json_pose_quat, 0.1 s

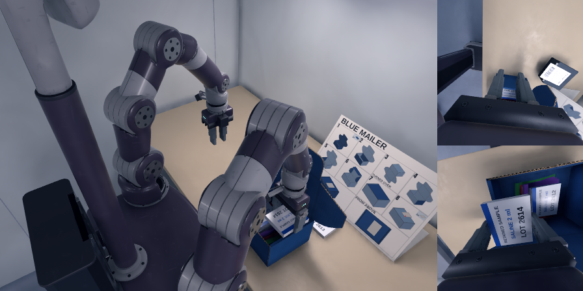R 398 -44 158, 0 -1 -100, -2 100 -1, 83. L 367 296 246, -1 0 -100, 100 0 -1, 28. Base. Camera -62 -437 951, 38 65 -66, 85 -53 -3
{"right": {"position": [0.398, -0.044, 0.158], "rotation": [0.002, 0.011, -1.000, 0.005], "gripper": 0.083}, "left": {"position": [0.367, 0.296, 0.246], "rotation": [0.003, -0.708, -0.706, 0.005], "gripper": 0.028}, "base": [0.000, 0.000, 0.000]}

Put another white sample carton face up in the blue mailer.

{"right": {"position": [0.399, -0.002, 0.158], "rotation": [0.001, 0.007, -1.000, 0.001], "gripper": 0.080}}
